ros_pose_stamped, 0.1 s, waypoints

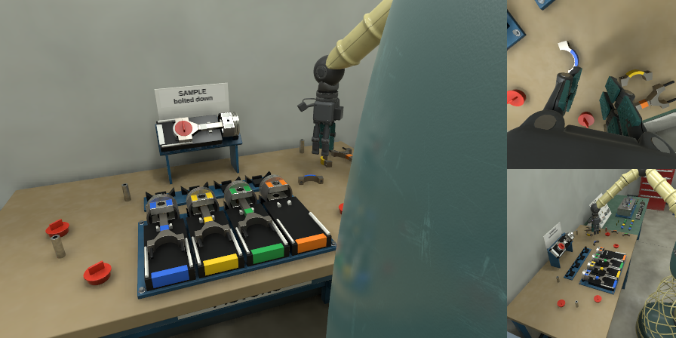R 756 -479 104, 1 1 -100, 47 -88 -1, 44. Base. Camera 61 226 473, 77 -49 -41, -55 -83 -4
pose: {position: {x: 0.7555, y: -0.4794, z: 0.1044}, orientation: {x: -0.970, y: -0.243, z: -0.006, w: 0.006}}
gripper: {position: 0.0439}
base: {forward: 0.0000, left: 0.0000, turn_left: 0.000}

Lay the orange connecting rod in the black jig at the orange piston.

pose: {position: {x: 0.7690, y: -0.5418, z: 0.0976}, orientation: {x: -0.997, y: -0.072, z: -0.004, w: 0.000}}
base: {forward: 0.0002, left: 0.0000, turn_left: 0.001}
